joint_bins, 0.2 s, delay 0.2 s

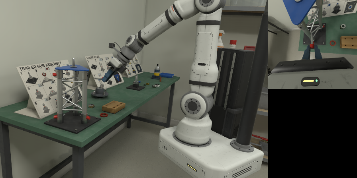R joints 65 -4 131 40 26 135, 305 -376 250, 48 -35 -81, -75 -65 -16, 14. Torso joints 448. Base. Camera 764 584 490, -53 -81 -26, -84 53 7

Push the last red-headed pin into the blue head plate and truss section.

121 128 130 148 120 129 1 128 128 128 128
